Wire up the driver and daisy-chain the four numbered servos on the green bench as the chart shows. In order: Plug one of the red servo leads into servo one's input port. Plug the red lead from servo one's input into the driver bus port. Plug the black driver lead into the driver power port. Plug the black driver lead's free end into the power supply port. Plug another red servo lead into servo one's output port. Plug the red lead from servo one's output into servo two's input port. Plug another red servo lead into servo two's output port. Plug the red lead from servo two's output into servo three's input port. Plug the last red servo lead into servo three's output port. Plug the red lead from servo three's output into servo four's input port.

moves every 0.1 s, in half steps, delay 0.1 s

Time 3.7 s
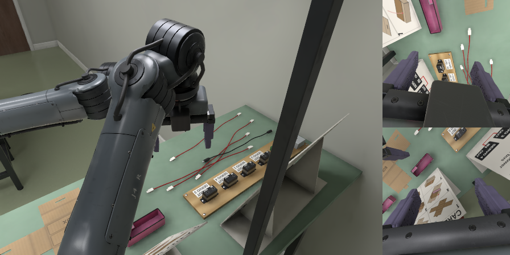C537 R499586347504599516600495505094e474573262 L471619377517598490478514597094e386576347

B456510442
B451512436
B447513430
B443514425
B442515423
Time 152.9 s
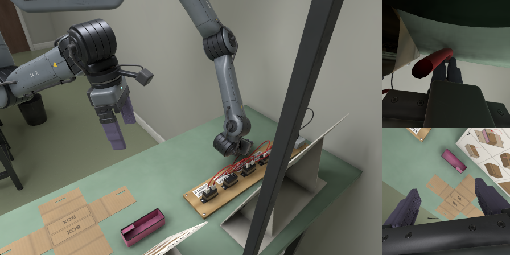C537 R467594367516599495497495400094e385581399 L567673454557551564425500567007e529573465

hold
L500490500
L498480501498500501500
L498474501493498504500
L496472497486494507500
L494470494476492510500
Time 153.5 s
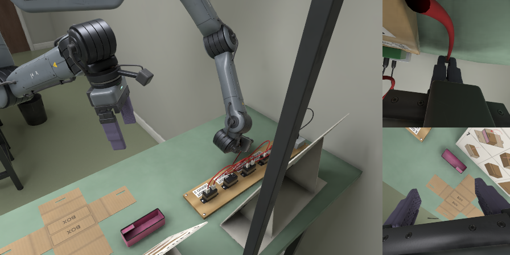C537 R467594367516599495497495400094e385581399 L567668454555555562425501566007e530571472

L494472492471490513500
L493474490469488514500e499486553
L490474485469488514500
L488474481469490514500
L486476482467490515500
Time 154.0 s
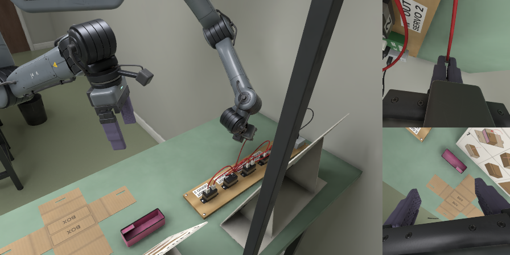C537 R467594367516599495497495400094e385581399 L565661451543575550419508558007e529568485

L486478478467488515500
L486478473467488515500
L482480471467490515500
L482480471467490515500
L484482470467490515500
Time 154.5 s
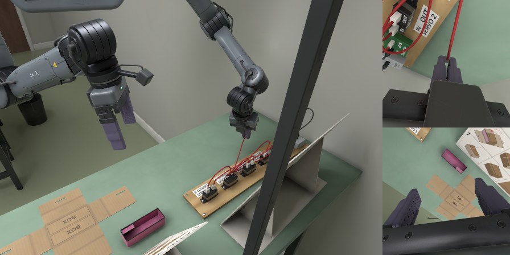C537 R467594367516599495497495400094e385581399 L560654444525594525411512545007e526563498

L485484467467488515500
L484484465467488515500
L482486462467490515500
L482486462467490515500
L485488463467490515500
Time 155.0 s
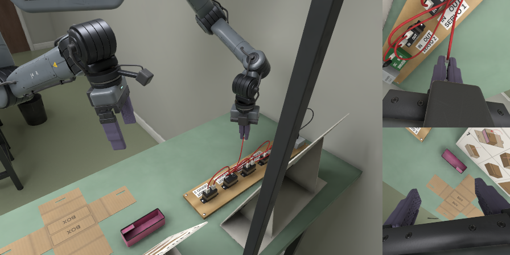C537 R467594367516599495497495400094e385581399 L556650435512599499406511533007e523561504

L487488462467490515500
L486488460467488515500
L486490460467488515500
L487490459467490515500
L487490459468490512500
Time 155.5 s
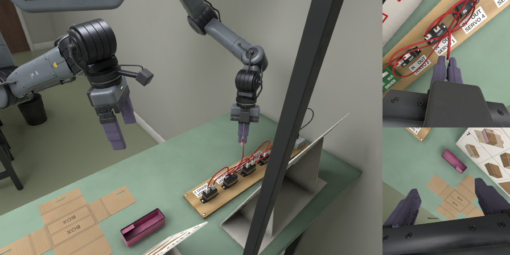C537 R467594367516599495497495400094e385581399 L552647424499595469402505520007e515563508

L489492458470494511500
L487496462482510509500
L488498465494528506500e532506472
L489500467498536501500
L488504468500538500500
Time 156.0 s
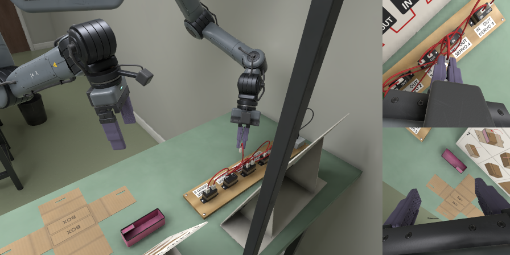C537 R467594367516599495497495400094e385581399 L548645413486586452404500528007e516567502

L489506470500538500500
L491508471500538500500
L490514473501538502500
L492518472501536502500
L494522476500536500500
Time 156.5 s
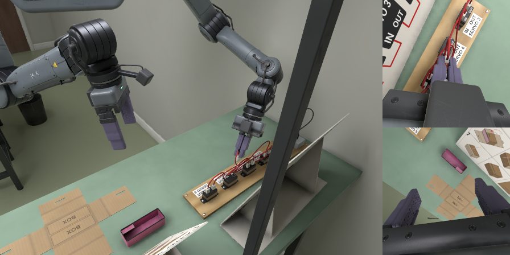C537 R467594367516599495497495400094e385581399 L545648405471586459418500557007e527566492

L493526483500536500500
L496530488500530500500
L499532494500520500500
L497532499500510500500
L498528501
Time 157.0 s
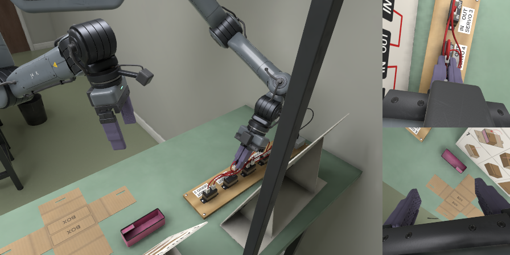C537 R467594366516599495497495400094e385581399 L544655401460586469438500578007e535565478

L498518501
L499508498
hold
L500502500
hold
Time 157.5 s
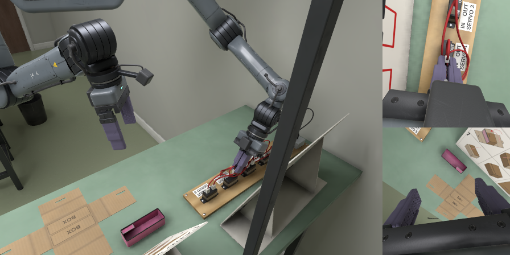C537 R467594367516599495497495400094e385581399 L544659401460586469439500579007e535566476

hold
L502500499
L504500495
L504502495
L503504496
L500506500
L500506500
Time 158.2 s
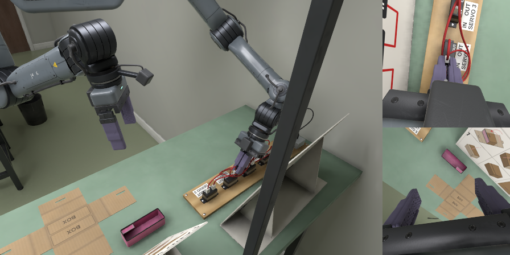C537 R467594367516599495497495400094e385581399 L545660400460586469439499579007e535566474

L498504501
hold
L496502502
L497502504
hold
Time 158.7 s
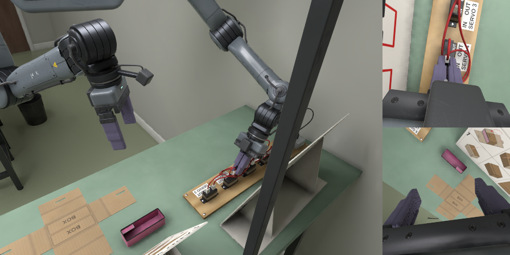C537 R467594367516599495497495400094e385581399 L544661400460586469439500579007e535567474

hold
L500504500
L501508502
L499510503
L499512503
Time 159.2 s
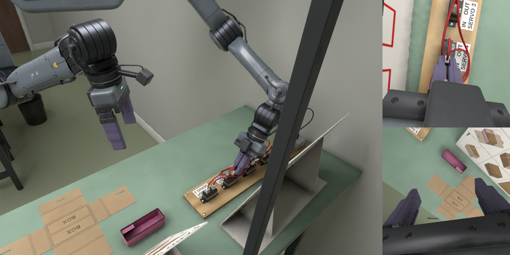C537 R467594366516599495497495400094e385581399 L544661401459586469439500579007e535567474

L497514504
L497514504
hold
hold
L497516506
L498520508
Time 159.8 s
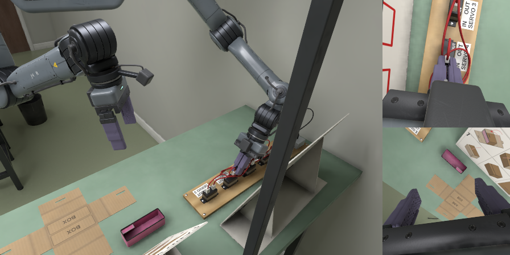C537 R467594366516599495497495400094e385581399 L545661401459585468439500579007e535567474

L498520508
L496522509
hold
L497518506
L497514504
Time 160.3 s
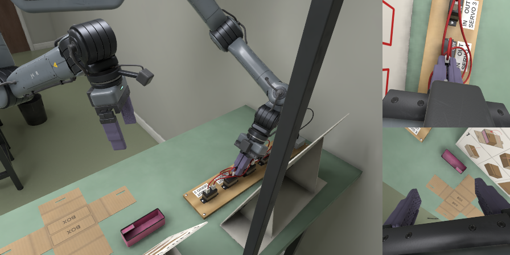C537 R467594366516599495497495400094e385581399 L545662401458585467439500579007e535567474

L496508502
L497506499
L497504499
hold
L499504498
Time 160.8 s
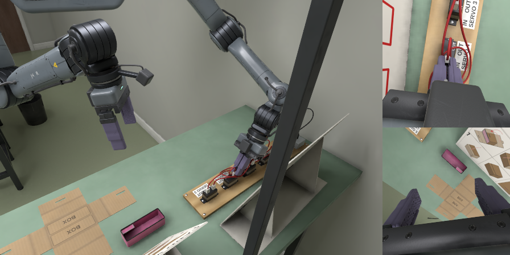C537 R467594367516599495497495400094e385581399 L545662401459586469439500579007e535567474

hold
hold
L500500500500500500500
hold
hold
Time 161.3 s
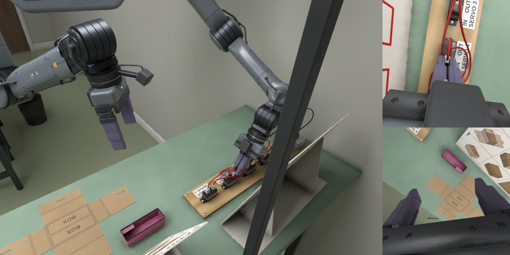C537 R467594367516599495497495400094e385581399 L545662401459586469439499579007e535567474

hold
L499500498500500500510
L499500498500500500509
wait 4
L501500502
L504494503
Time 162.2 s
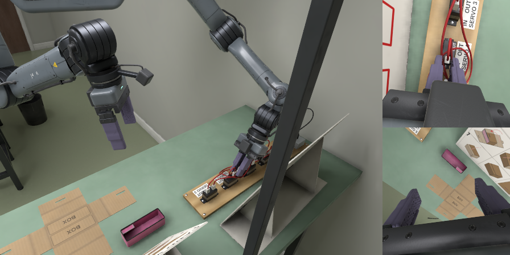C537 R467594367516599495497495400094e385581399 L545662401459586469439499579016e535567473

L508484507
L513472511
L515458519
L509444529e515470551
L502444530e519462553
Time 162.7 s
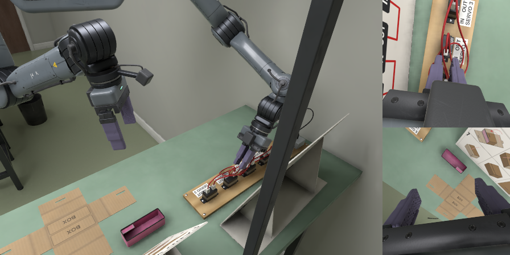C537 R466594366516599495497495400094e385581399 L547654404459586469439500579016e537564478

L500470518e512476527
L499492503
hold
hold
L485474519500500500540
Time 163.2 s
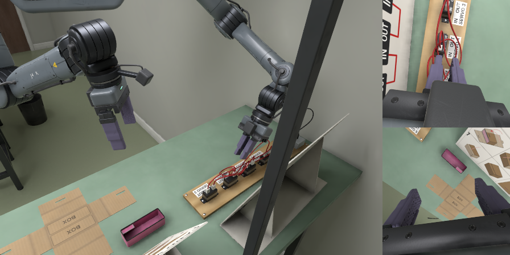C537 R466594367516599495497495400094e385581399 L547649407459586469439499579016e539559485

L469448539499500498540e499466566
L457444547500500500540e500452577
L450448542500500500540
L446450540500500500540
L444452543501500502540
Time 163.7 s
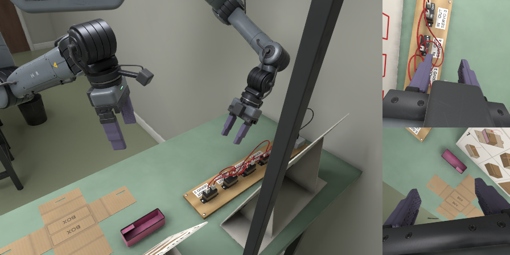C537 R467594367516599495497495400094e385581399 L537636417460586469439500579054e538551500

L445452542499500503532
L449454541
L458460536
L469466528500502500500
L480474517
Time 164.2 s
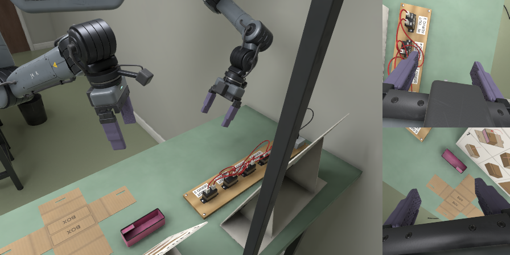C537 R466594367516599495497495400094e385581399 L524623428460586469439500579094e529545515

L486482512
L492492506
hold
hold
hold
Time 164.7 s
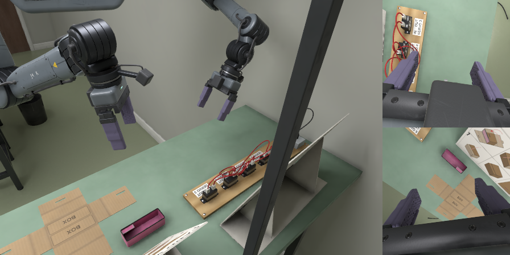C537 R467594367516599495497495400094e385581399 L521620430460586469439500579094e527543518

hold
hold
hold
hold
hold
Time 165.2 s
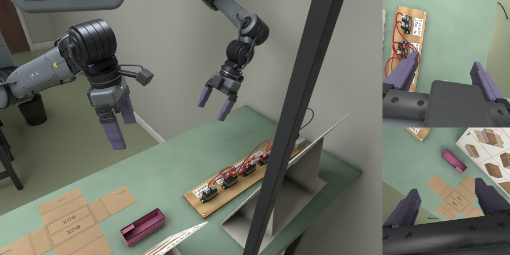C537 R467594367516599495497495400094e385581399 L521620430459586469439500579094e527543518

done
